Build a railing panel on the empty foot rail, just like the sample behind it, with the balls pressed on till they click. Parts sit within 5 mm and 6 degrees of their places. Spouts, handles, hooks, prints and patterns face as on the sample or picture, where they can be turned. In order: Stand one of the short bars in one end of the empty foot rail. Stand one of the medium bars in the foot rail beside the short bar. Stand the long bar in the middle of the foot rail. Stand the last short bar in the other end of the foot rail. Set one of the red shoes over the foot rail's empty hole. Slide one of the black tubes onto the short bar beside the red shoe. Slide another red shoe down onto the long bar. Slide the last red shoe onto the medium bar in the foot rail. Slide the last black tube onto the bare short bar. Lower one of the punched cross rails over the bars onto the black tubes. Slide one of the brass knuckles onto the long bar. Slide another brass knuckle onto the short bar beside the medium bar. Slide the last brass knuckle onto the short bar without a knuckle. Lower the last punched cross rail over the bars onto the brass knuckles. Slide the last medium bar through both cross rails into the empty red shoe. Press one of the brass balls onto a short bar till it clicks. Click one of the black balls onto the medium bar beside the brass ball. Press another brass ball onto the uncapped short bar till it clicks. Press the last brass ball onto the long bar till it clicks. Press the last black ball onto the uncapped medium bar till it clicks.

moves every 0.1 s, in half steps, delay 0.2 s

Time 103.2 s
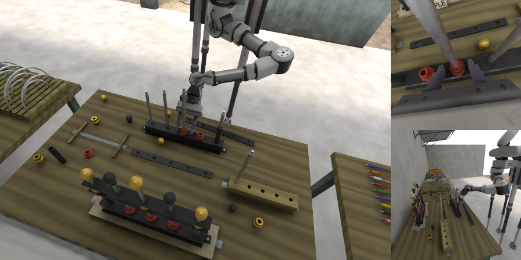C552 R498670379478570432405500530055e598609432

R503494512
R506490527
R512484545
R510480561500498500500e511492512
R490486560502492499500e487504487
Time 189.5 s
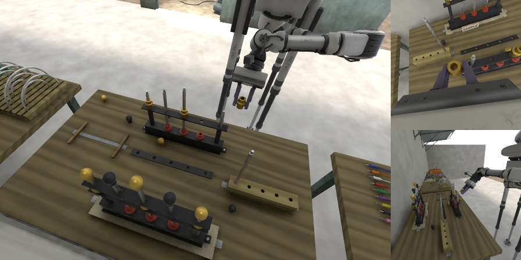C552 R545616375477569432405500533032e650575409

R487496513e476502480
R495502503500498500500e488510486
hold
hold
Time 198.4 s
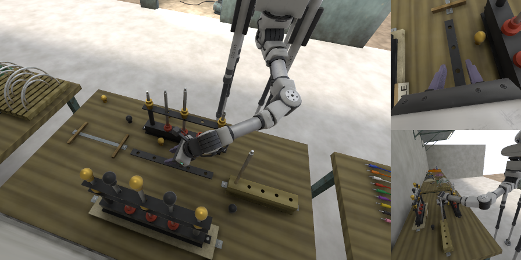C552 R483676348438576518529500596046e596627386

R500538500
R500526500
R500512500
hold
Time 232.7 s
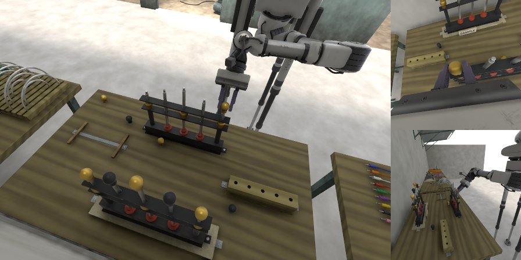C552 R534621367478569431405500530029e636582396

R500510500
hold
R500506500
hold
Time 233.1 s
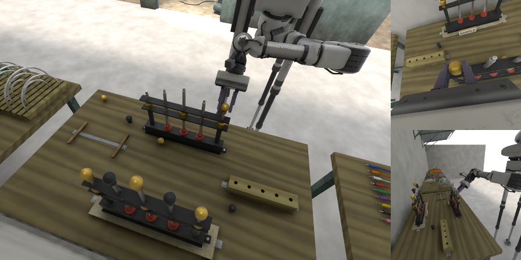C552 R533622367478569431405500530029e636583396

hold
R500512500
R499516498
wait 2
R501514497504500499500
hold
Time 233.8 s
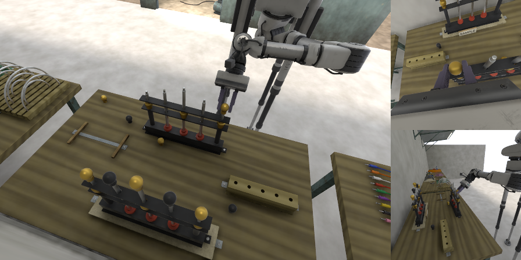C552 R533622367478568430405500530029e636583396

hold
R500508500
R500502500504500499521
R499502498
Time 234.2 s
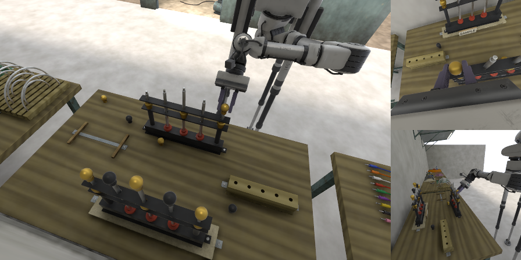C552 R534622367478569431405500530029e636583396

hold
hold
R500500500500500500500
hold
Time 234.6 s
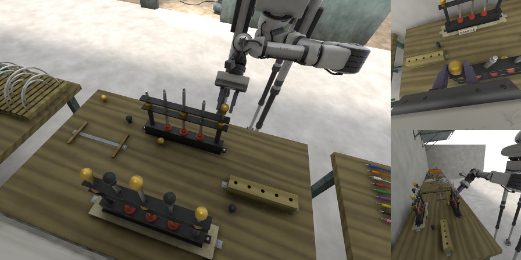C552 R533623367478570432405500530049e636583396

hold
hold
R502490506
R505476514
R507462522500498500500
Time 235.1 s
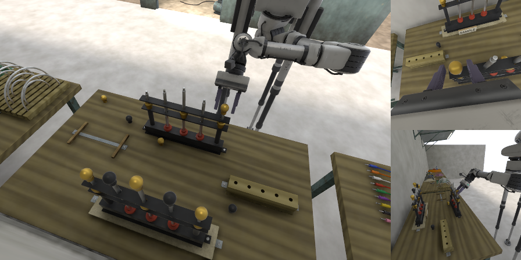C552 R533622367478570432405500530050e636583396

R507454522
R502458499500494500500
R495468467500490500500
R489482430500484500500
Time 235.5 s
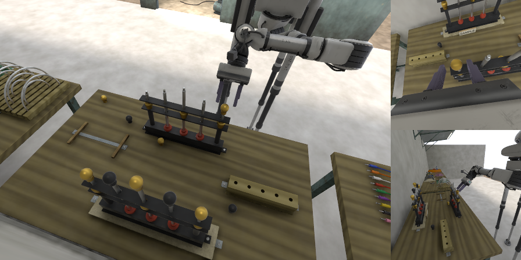C552 R535614371479569431404500529050e636579397

R489496406500480500500
R494514395499476498500
R500530393499474498500
R505546397500472500500
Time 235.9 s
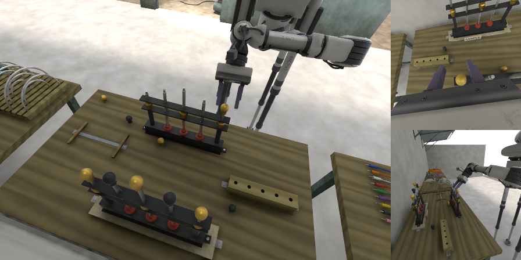C552 R533612353489570429401500514050e629578394

R509558404500470500500
R511568410500466500500
R511574417500464500500
R513582423500464500500
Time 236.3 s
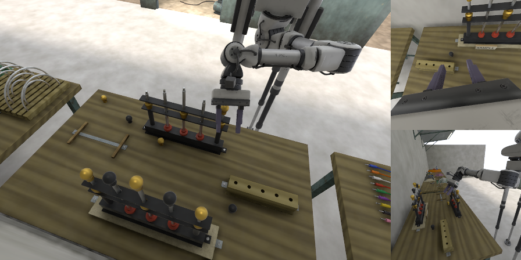C552 R534621335503570429400500496050e620583389

R513586428500462500500
R514590432500462500500
R516592438497462499500
R518596444497462499500
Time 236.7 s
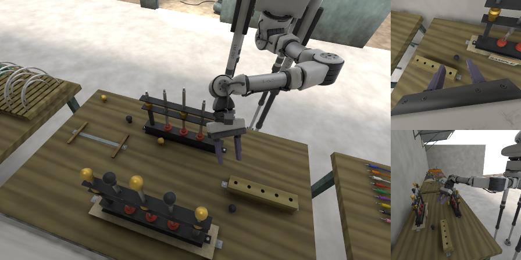C552 R537638319522571433405500469050e608592385

R517594450497464499500
R515584458497472499500
R515570468497480499500
R511546480499488498500
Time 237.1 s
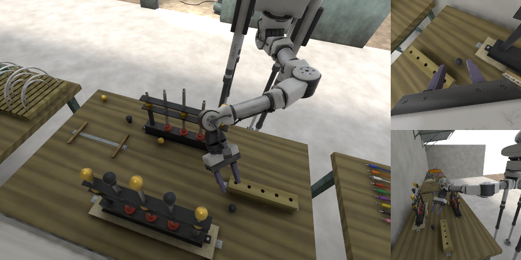C552 R540659306540570441418500443050e595604383

R506524491
R502510496
hold
R500500500
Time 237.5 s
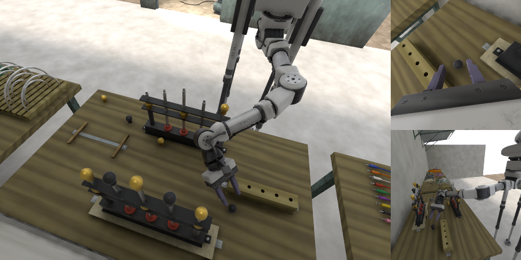C552 R542665303544570443421500439050e592608383

hold
hold
R502506496
R506516491
R511532485501500502500
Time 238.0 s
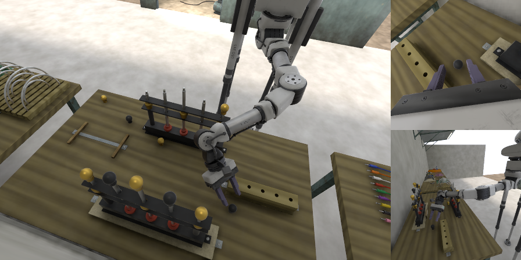C552 R542666303544570443421500439050e592608383

R515544480
R517552479499498503500
R514552481
R509542489
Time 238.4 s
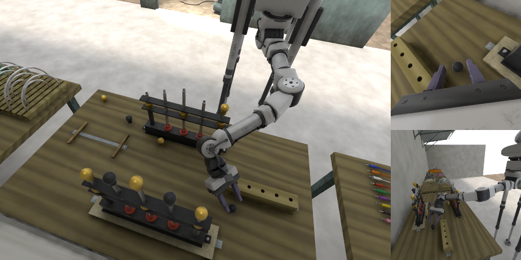C552 R545675299543570444421499438050e591613383

R504526495
R502512499
R500504500
hold
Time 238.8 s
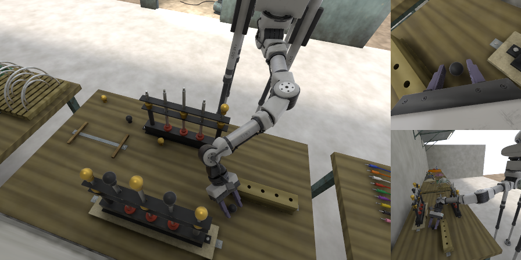C552 R546680298543570443421499438050e590616384

R500500500500500500460
R500500500500500500460
R500500500500500500460
hold
R500500500500500500460
R500500500500500500466
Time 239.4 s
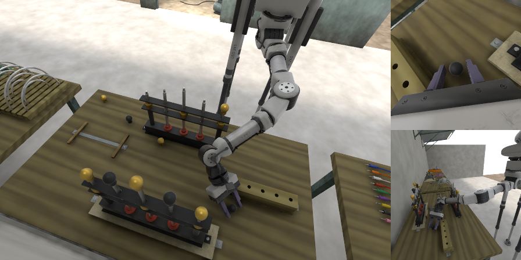C552 R546680298543570443421499438034e590616384

hold
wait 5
R500486500
R499470503500502500500
R496442508501504502500
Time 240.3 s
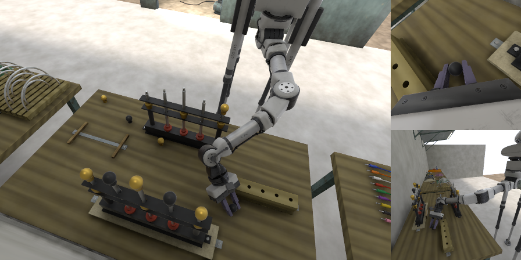C552 R546680298543570443421499438029e591616384

R491422518501508502500
R484408533501512502500
R480406548502516499500
R474408557502518499500
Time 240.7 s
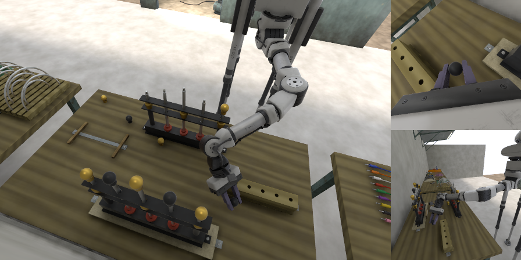C552 R544665302539571441418498443029e597607383

R470412562500518500500
R466416564500518500500
R466416567500520500500
R464418568499522498500
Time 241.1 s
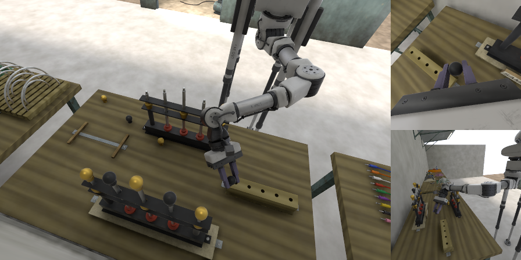C552 R537644316530571436410499456029e604596384

R465420570499522498500
R465422573499524498500
R464424575499526498500
R467428579498530501500
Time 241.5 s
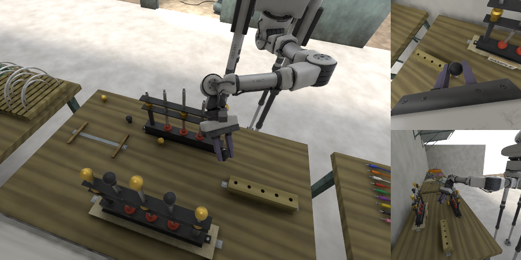C552 R530628331519570431404499473029e608587386

R467432583500532500500
R473438589500532500500
R476444596501532502500
R482452602503534501500
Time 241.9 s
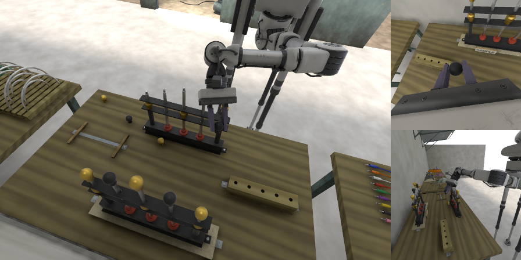C552 R525615347505569428400499492029e612579388

R486460604504532499500
R490468606503530501500
R492476605503528501500
R495486591502524499500
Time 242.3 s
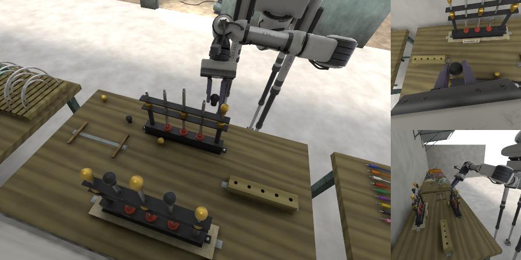C552 R522607368488570429401499515029e617575391

R494494569500518500500
R494502541500512500500
R495508518
R496506505501502502500
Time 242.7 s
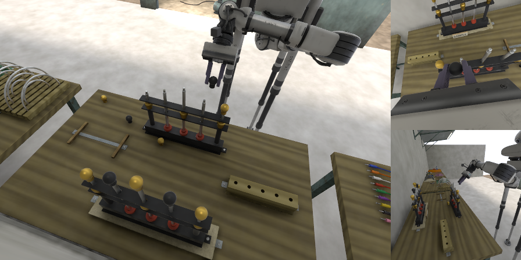C552 R521605383479570432404499529029e618573392

hold
hold
hold
hold
R495502489
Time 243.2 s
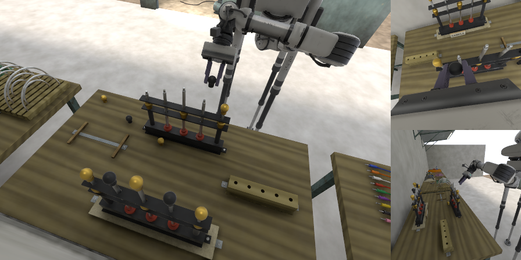C552 R521606384478570432404499529029e618574391

R487504475
R476508458499500498500
R471512447
R476518458
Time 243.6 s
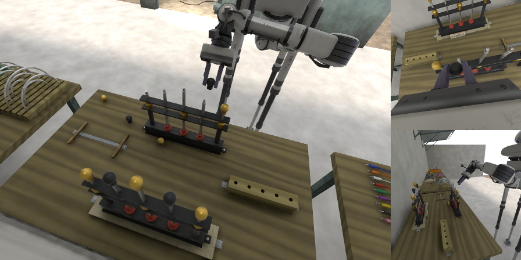C552 R517607377479570432404499529029e616575391

R488520479
R495516493
R499512498
R500510500
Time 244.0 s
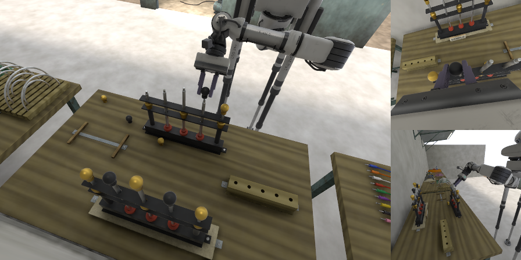C552 R515611373479570432404499529029e614577390

R501510502
hold
hold
hold
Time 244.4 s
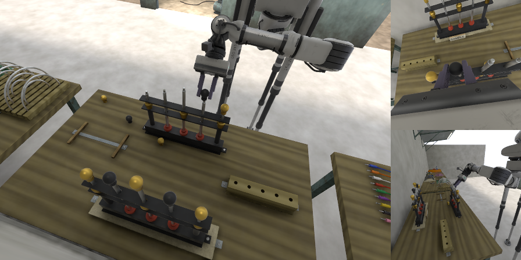C552 R515612373478569431404499529029e614577389

R500500500
R500494500
R501492497
R499492496
R501500497
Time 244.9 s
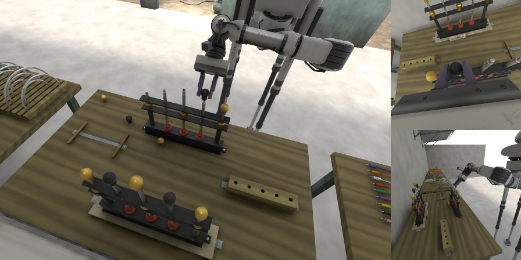C552 R515611373479570432404499529029e614577389

R500506500
R500508500
R500506500
R500504500
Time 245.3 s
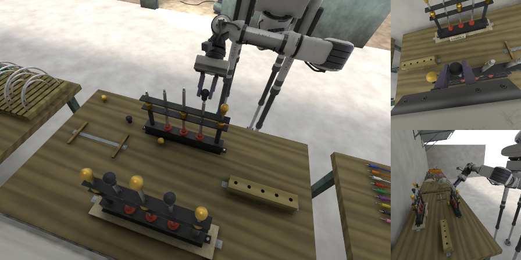C552 R515612372479570432404499529029e614577389

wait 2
R500500500
R500494500
R499492503
R502492506
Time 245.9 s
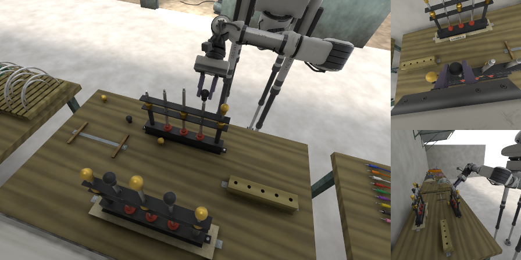C552 R515612373479570432404499529029e614577389

R502500506
R501506502
R500508500
R500508500
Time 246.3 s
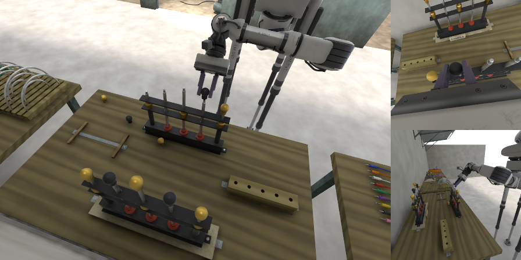C552 R515612373479570432404499529029e614577389

hold
hold
hold
R500500500
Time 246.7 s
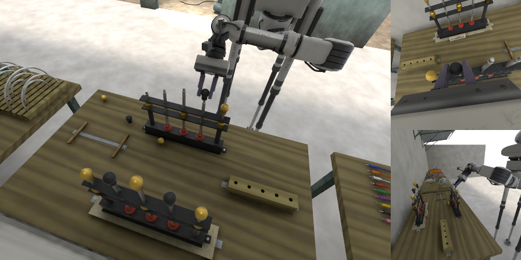C552 R515612373478569431404499529029e614577389

R500494500
R498492497
R496492498
R496498498
R499504498
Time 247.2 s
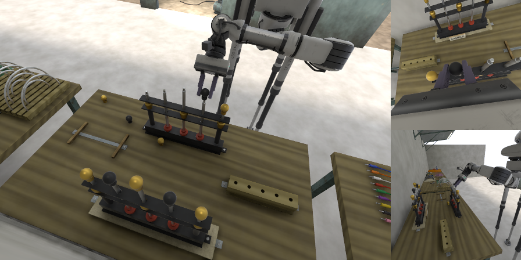C552 R515611373479570432404499529029e614577389

R500508500
R501510502
hold
hold
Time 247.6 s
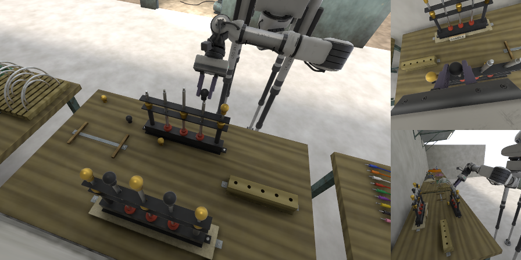C552 R514612373478570431404499529029e614577389

hold
R500500500
R500494500
R503492498
R506494498
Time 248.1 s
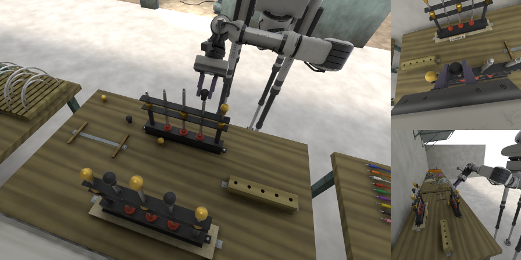C552 R514612373479570432404499529029e614577389

R504500499
R502504499
R500508500
R500508500
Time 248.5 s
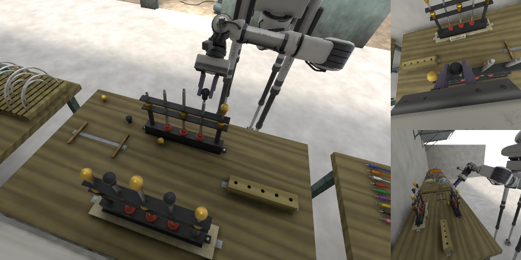C552 R515612373479570432404499529029e615577389

hold
hold
R500500500
R500494500
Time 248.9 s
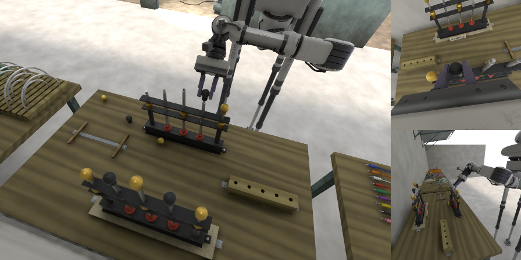C552 R515612373478569431404499529029e615577389

R498492497
R495494496
R496500498
R497504499
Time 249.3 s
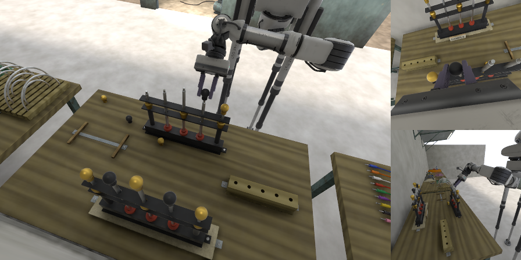C552 R515611372479570432404499529029e614577389

R500508500
R501508502
hold
hold
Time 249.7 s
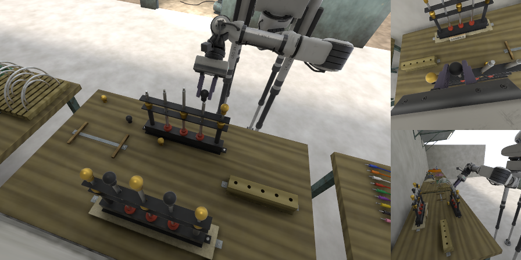C552 R515612372478570432404499529029e614577389

hold
R499500498
R500494500
R502492503
R506494508
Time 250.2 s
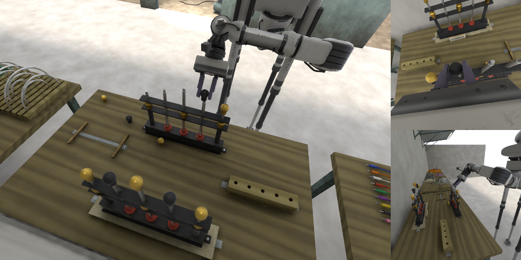C552 R514612372479570432404499529029e614577389

R506500508
R502504503
R500508500
R500508500
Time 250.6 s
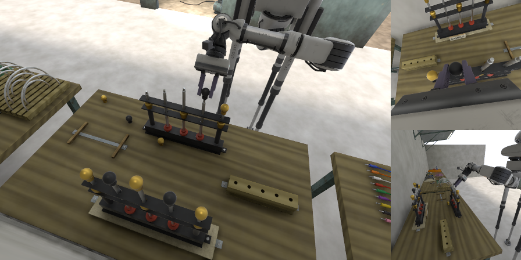C552 R515612374479570432404499529029e615577390

hold
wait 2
R500500500
R500494500
R497492499
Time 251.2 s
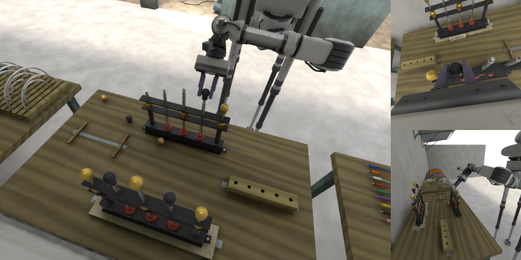C552 R515612374478569431404499529029e615577389

R496494501
R496500501
R497504499
R500506500
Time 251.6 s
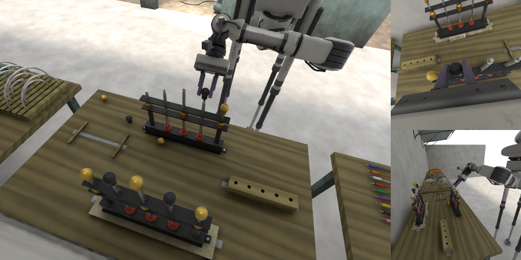C552 R515611374479570432404499529029e614577389

R501508502
hold
hold
hold
